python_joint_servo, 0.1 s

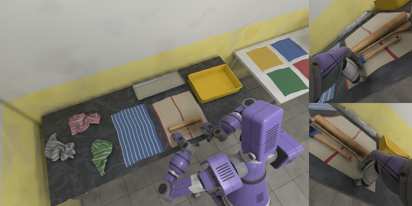R joints 100 23 -112 130 -155 96 -64, 373 -13 17, 3 0 -100, 100 -3 3, 33, tips 15 23 124, 21 71 126, 4 71 125, -12 72 122. L joints 27 60 -33 140 14 -75 61, 375 207 18, 3 0 -100, -100 0 -3, 30, tips 15 -24 125, 21 -69 125, 4 -69 124, -12 -69 122. Torso joints 429. Base. Camera 98 532 1308, 45 -19 -87, -38 -92 0
right.servo_j([1.742, 0.407, -1.960, 2.268, -2.711, 1.677, -1.115])
right.gripper.move(0.033)
right.move_thumb(0.015, 0.023, 0.124)
right.move_index(0.021, 0.071, 0.126)
right.move_middle(0.004, 0.071, 0.125)
right.move_ring(-0.012, 0.072, 0.122)
left.servo_j([0.476, 1.046, -0.581, 2.448, 0.251, -1.308, 1.058])
left.gripper.move(0.030)
left.move_thumb(0.015, -0.024, 0.125)
left.move_index(0.021, -0.069, 0.125)
left.move_middle(0.004, -0.069, 0.124)
left.move_ring(-0.012, -0.069, 0.122)
torso.move(0.429)
base.move(0.000, 0.000, 0.000)

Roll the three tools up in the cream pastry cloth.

right.servo_j([1.737, 0.407, -1.965, 2.262, -2.718, 1.671, -1.114])
right.move_middle(0.004, 0.071, 0.126)
left.servo_j([0.474, 1.041, -0.585, 2.437, 0.247, -1.302, 1.056])
left.move_index(0.021, -0.069, 0.126)
left.move_middle(0.004, -0.069, 0.125)
